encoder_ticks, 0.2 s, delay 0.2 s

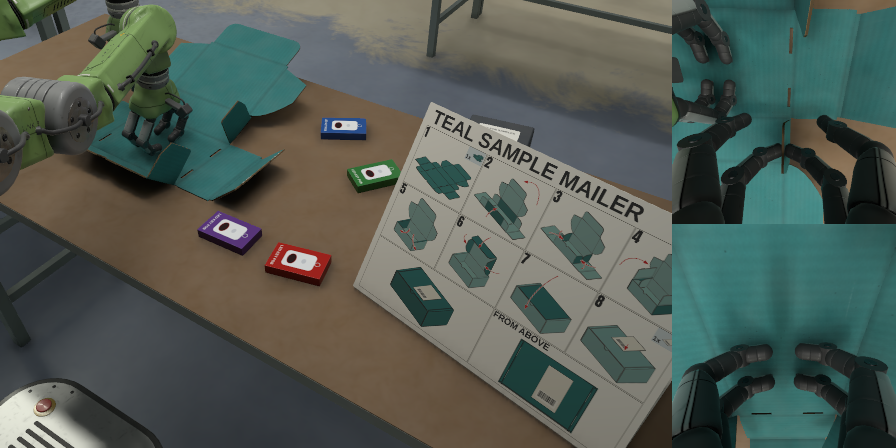R joints -21 4 54 35 154 109 -13, 531 14 783, 0 16 -99, -100 2 0, 21, tips 18 -18 130, 18 19 130, -18 18 131, -18 -18 131. L joints -9 17 53 29 43 -124 -39, 602 111 856, 0 0 -100, 2 100 0, 72, tips 18 44 147, 18 -44 147, -18 -7 143, -18 7 143. Torso joints 689. Base. Camera -156 -833 1494, 63 39 -67, 53 -85 0
1812,2092,2666,2449,3796,3289,1898,21,18,-18,130,18,19,130,-18,18,131,-18,-18,131,1940,2246,2652,2380,2539,640,1607,72,18,44,147,18,-44,147,-18,-7,143,-18,7,143,689,0,0,2048

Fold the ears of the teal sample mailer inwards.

1816,2088,2653,2452,3812,3270,1902,31,18,-19,131,18,28,138,-18,18,131,-18,-18,131,1938,2188,2701,2401,2553,618,1622,72,18,45,146,18,-44,147,-18,5,137,-18,-4,137,688,0,0,2048
